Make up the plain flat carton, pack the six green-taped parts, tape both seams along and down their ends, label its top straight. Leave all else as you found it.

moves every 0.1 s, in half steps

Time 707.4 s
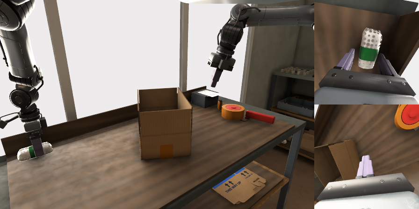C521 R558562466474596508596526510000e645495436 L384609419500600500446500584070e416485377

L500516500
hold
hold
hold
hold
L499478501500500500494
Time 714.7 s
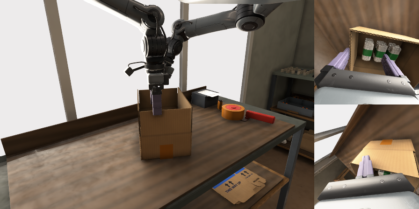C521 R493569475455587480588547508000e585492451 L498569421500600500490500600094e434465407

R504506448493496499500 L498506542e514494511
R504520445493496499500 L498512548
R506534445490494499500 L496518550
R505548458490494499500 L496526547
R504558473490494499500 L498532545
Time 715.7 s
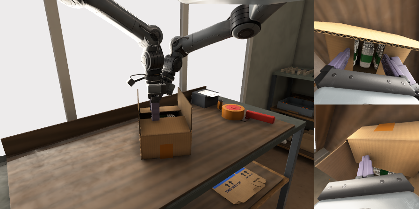C521 R494585461458583465588548508000e578498446 L496584440500600499490501600094e443472410

R501510507 L501532504
R500506506501500499500 L501518501
hold
hold
hold
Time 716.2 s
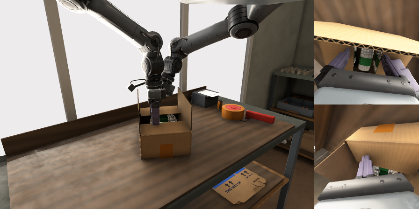C521 R494586461458584464588547508000e576498445 L496588441500600500490500600094e445475410

R520452520 L501502501500500500500
R540404533
R554392533504502499500
R555410512507504496500e589478526
R561442487515506493500e596486516
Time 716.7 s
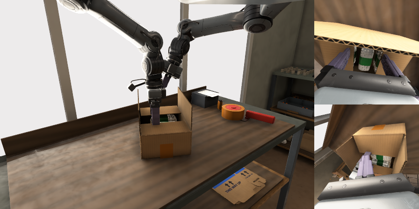C521 R504566467459585468589546508000e594493452 L496588441500600500490500600094e445475411

R567470465521508490500e599498502
R576488448524508487500e596506490
R586488441531512486500e596488493
R588498433532512484500e586484492
R569524438525508488500
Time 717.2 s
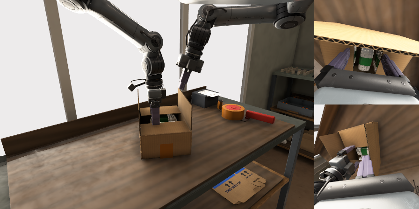C521 R526561453469595496594532509000e620491451 L496588441500600500490500600094e445475410

R536542452515506493500
R498532473
R472516492501500501500
R456510496500500506500
R452514495500500508500
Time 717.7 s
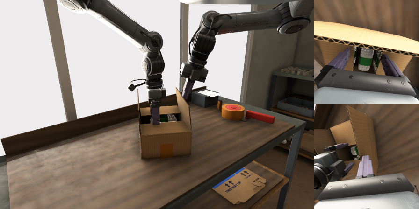C521 R525568447470595504595530509000e619496448 L496588441500600500490500600094e445475411

R446526495499500510500e477530486
R449540495497500511500e481538479
R460554495499500513500
R474560495500500511500 L500502497
R491556497499498510500
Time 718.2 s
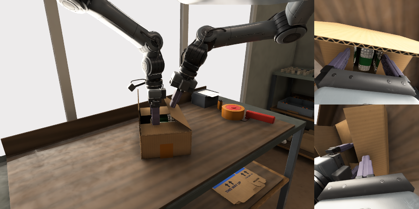C521 R513578445460591503591540508000e616504444 L496588441500600500490500600094e445475410

R504548499499498510500
R511536500500500506500
R513530498500500503500
R511526500
R513524498
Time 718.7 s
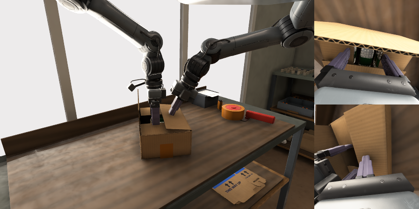C521 R513585445453588502588547508000e620507440 L496588441500600500490500600094e445475410

hold
hold
R510510498
hold
L500488497501492499466e494488500
L503444491504466496500e467470490
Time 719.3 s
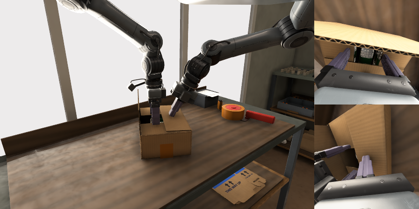C521 R513586445453588502588547508000e619507440 L496587441501600501488500599094e444474410

L503404486506444494462e446462478
L497398483508434494500e442464471
L493416476510428493474e447472468
L487444465510424490500e446484461
L480468458510420490496
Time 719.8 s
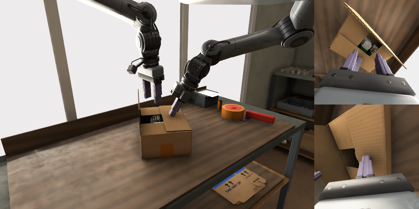C521 R513586445453588502588546508000e620507440 L494565435504599511432495573052e429466402

L474482452510418490500
L471488449510416490500
L471494449511418491500
L475502456511426491500e477514466
L488526469513446493500e490524476
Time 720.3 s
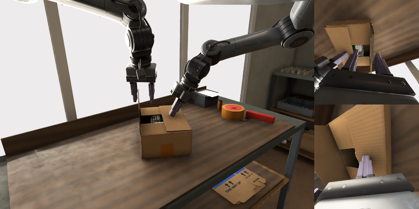C521 R513586445453588502588546508000e619507440 L486562422500597523400499504048e419470390

L503540483514468497500
L518532493511486500500
L531516500511498500500
L541510504513502501500
L548512502513500501500
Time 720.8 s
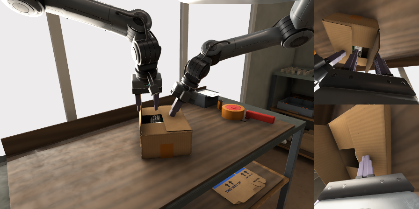C521 R513586445453588502588546508000e619507440 L491568420496594535401500490049e423478391

L552522504513500501500
R507508499500500500500 L552532504513500498500e537546511
L547542504513500498500e523554491
L535548501511502500500e511548477
L525548500511500500500e505526486
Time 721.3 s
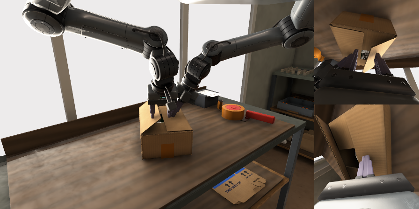C521 R513586445453588502588547508000e620507440 L503577422495589546401499490048e432491393

L517544500508500500500e509504506
L511538500e509496514
L506530500e506498508
L503522500e500500503
L503516500e499500501
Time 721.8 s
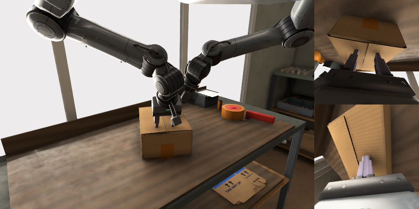C521 R513586445453588503588547508000e620507440 L505585422494586550401499490048e434493393

L501510499e499498501
Le499498501
hold
hold
R506488500
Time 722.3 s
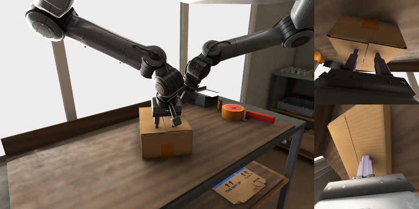C521 R513586445453588502588547508000e620507440 L505585422495586550401500490048e433492393

R510468498500498497510
R524452501503496497508
R545450505506494497523
R582468510511488494500
R612490511515482493539
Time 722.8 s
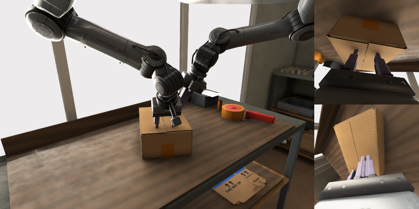C521 R524576447456590505589543515008e630500441 L505585422495586550401500490048e433493393

R627502513515480493500
R630504516515482493533
R625506524517482491500
R622508533517480491500
R618512543517480491500
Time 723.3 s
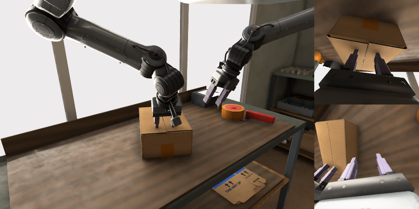C521 R559577453461591511587532537056e656486433 L505585422495586550401500490048e433492393

R614516552518480490500
R608520561518480490500
R607522568517480491500
R605522575518478490500
R604522577518478490500
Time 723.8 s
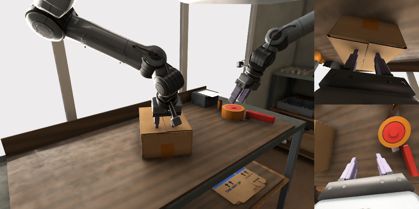C521 R589582471466592520580516558056e667476425 L505585422494586550401500490048e433492393

R604522574520480491500
R601520571520480491500
R583516558515484493500
R557512542511488494500
R530508521
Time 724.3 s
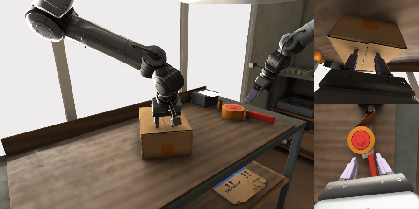C521 R613587488469591528569501572056e669474423 L505585422495586550401500490048e433492393

hold
R500500500
hold
R500502500
R500520500e493506507
R503540500e485518513
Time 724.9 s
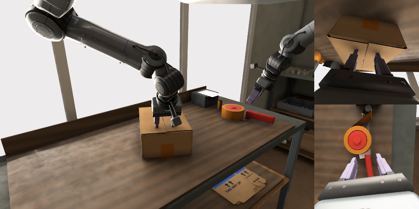C521 R614589489469591529569500573056e668475424 L505585422494586550401500490048e433493393

R503560500
R504572501
R501572499
R503562500500500500484
R503546497
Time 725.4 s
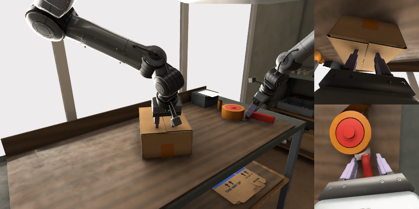C521 R614607489469591528569501573056e661486428 L505585422495586550401500490048e433492393

R501530499
R501516499
hold
hold
R501500499500500500460
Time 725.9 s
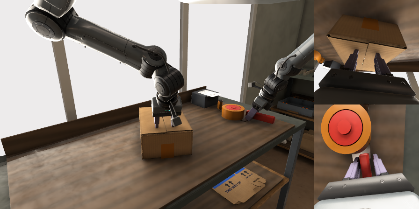C521 R614611489469591529569501573040e659489428 L505585422495586550401500490048e433492393

hold
R503500500
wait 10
R503500500
hold
hold
hold
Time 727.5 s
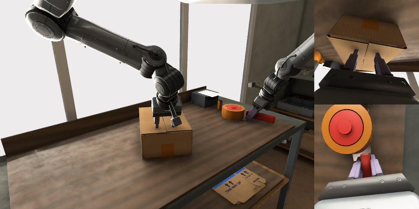C521 R614611489469591529569501573026e659489428 L505585422495586550401500490048e433492393

R501482499
R501462499
R497438503
R494420500497502503500
R483412500492510506500
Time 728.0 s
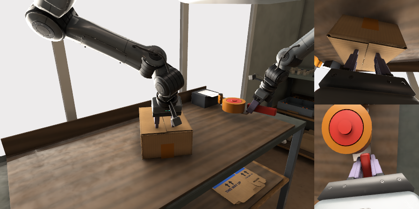C521 R614599489470591528569501572026e664481427 L505585422495586550401500490048e433492393

R467410499485516510500
R448408496475524514500
R435404495468532519500
R426402495465534522500
R424402495462536522500
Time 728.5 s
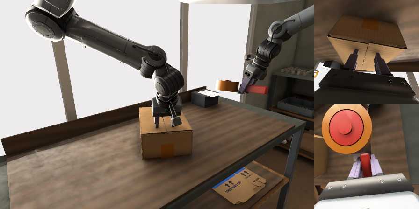C521 R600574488463592513583526550026e666472429 L505585422495586550401500490048e433492393

R422402494462536522500
R421402495463536520500
R419408497463536520500e480494526
R414418497463536520500e478498526
R409430495462536522500e473506527
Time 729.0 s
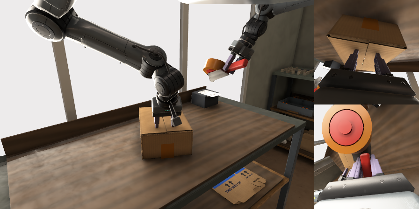C521 R578549487449586496586551504026e660471436 L505585422494586550401500490048e433493393

R405442497462534522500e469514526
R398456498463536520500e465522524
R392468498463538520500e462530522
R388482497463538520500e458540517
R384490498465536522500e454546516
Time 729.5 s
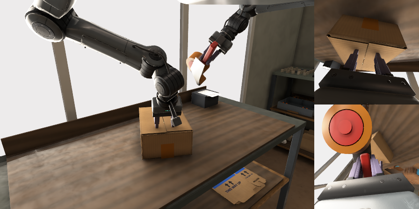C521 R549539486431571487568558455026e649478443 L505585422494586550401500490048e433493393

R383492500465536522500
R385492500463538520500
R384494501462538519500
R384494501463538520500
R383494503463538520500
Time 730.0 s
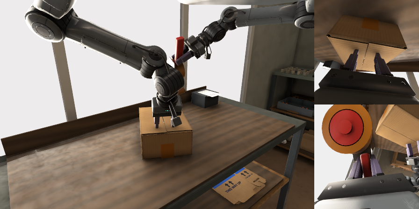C521 R516537486415553491535543417026e633493445 L505585422494586550401500490048e433493393

R390494501465538519500
R411494502472530514500
R436496502479522510500
R469498503490512504500
R492500500499504501500
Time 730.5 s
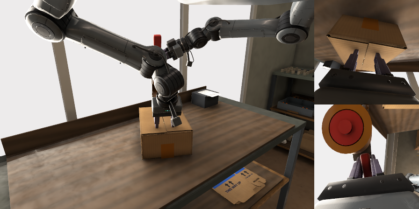C521 R494536486409541501510523403026e620503443 L505585422495586550401500490048e433493393

hold
hold
R503528494497500500500
R503560486493500501500
R503570480492498500500
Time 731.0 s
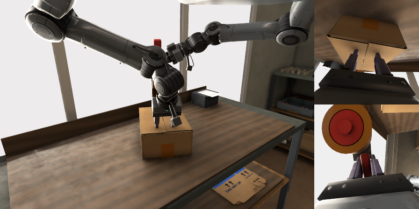C521 R495543485409541500509520402026e619506441 L505585422494586550401500490048e433493393

R503558480493498499500
R504542479496500499500
R505528472
R504510473496500499500
R504500476490500499500
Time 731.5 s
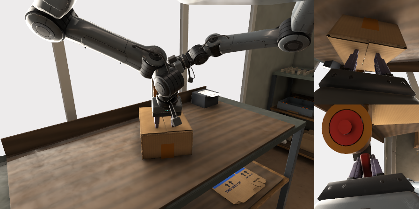C521 R495553479409542498510517402026e619510438 L505585422494586550401500490048e433493393

R503496480
R503494483
R501482487
R501470490
R501460490
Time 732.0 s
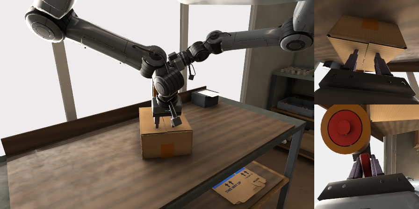C521 R495549478409542498509516402027e621509438 L505585422495586550401500490048e433493392

R501460487493498499500
R501468470503498500500
R504478450514500503500e532502484
R506490433524500504500
R509502425531498502500
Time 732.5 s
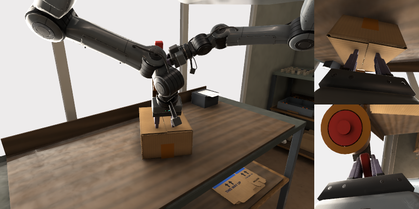C521 R496541470408540505509531406027e628509434 L505585422495586550401500490048e433493393

R510510424534498502500
R509512428531500502500
R506514436525500503500
R505514446518500501500
R507512453510498501500
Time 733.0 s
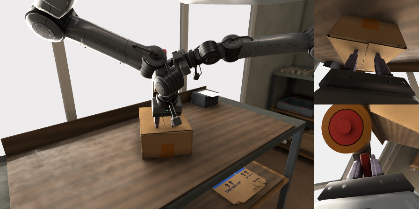C521 R498543453407534517508560421026e636514423 L505585422494586550401500490048e433493393

R507508453504498501500
R505506452
R505504452
R504502470
R503502489
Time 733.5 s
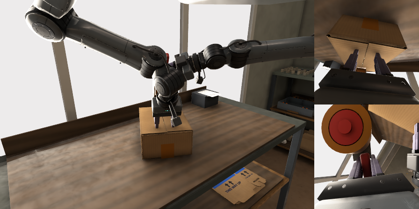C521 R499544442407533517508563423026e639516418 L505585422494586550401500490048e433493393

hold
hold
R501504490 L490488499499500499494
R503504480497500500500 L473468496496500499489
R501506470499500499500 L442468494494500500500e446462472
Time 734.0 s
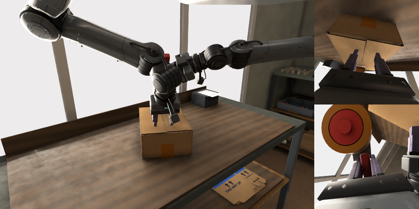C521 R500544440407533517508564423026e640516417 L503582421495587549401500489046e429492390

R502506466 L416480491493500499486e437434472
R504506456500500500500 L409486495493500499500e436430465
R505508446501500501500 L414490500492500500496e443442458
R505508435501500501500 L429494515490500499500e463456469
R506508431500500500500 L445496539487500499500e482470490
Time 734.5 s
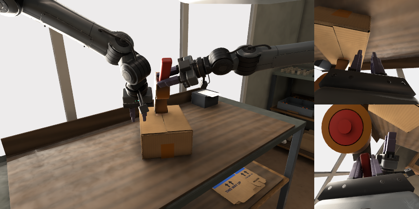C521 R501545427407531519507567426026e642519409 L480578422496591542401500489028e414476381

R506508428500500500500 L464498563487500499500e506478520
R508508426500500500500 L481500579487498499495e522486541
R508510426500500500500 L488500589487498499500e532490551
R508510426503500500500 L491502589487500499497e537490553
R508510426 L501502585487500499500
